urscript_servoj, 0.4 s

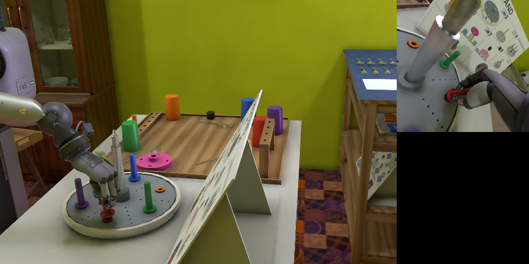R joints 116 73 48 92 -109 -44 46, 545 -390 869, 0 1 -100, 96 -28 0, 10, tips 11 26 104, 17 48 105, 3 49 106, -8 34 55. Torso joints 724. Base. Camera 944 -1129 1336, -23 90 -37, 97 23 -4
servoj([2.0308, 1.2812, 0.8449, 1.6079, -1.9063, -0.7610, 0.7991])
rq_move(223)
set_thumb([0.011, 0.026, 0.104])
set_index([0.017, 0.048, 0.105])
set_middle([0.003, 0.049, 0.106])
set_ring([-0.008, 0.034, 0.055])
set_torso([0.724])
set_base([0.000, 0.000, 0.0000])

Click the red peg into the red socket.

servoj([2.0442, 1.2848, 0.8479, 1.6115, -1.8978, -0.7751, 0.7890])
rq_move(255)
set_thumb([0.011, 0.032, 0.103])
set_index([0.017, 0.047, 0.105])
set_middle([0.004, 0.048, 0.105])
